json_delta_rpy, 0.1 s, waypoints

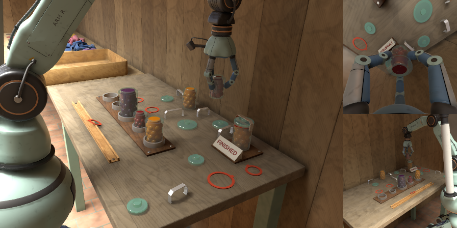R 514 -52 209, 0 0 -100, 95 33 0, 39, tips 0 -27 146, 23 14 146, -24 15 146. Base. Camera -42 -721 491, 46 79 -42, 87 -50 2

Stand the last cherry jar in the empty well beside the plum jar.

{"arm": {"position": {"x": -39.7, "y": 91.8, "z": 0.0}, "rotation": {"roll": 0.0, "pitch": 0.1, "yaw": 0.3}, "grip": 0.17, "thumb": {"thumb_x": 0.0, "thumb_y": 26.9, "thumb_z": -12.5}, "index": {"index_x": -30.4, "index_y": -19.0, "index_z": -19.6}, "middle": {"middle_x": 31.1, "middle_y": -19.1, "middle_z": -19.6}}, "base": {"forward": 0.6, "left": -0.2, "turn_left": 0.0}}
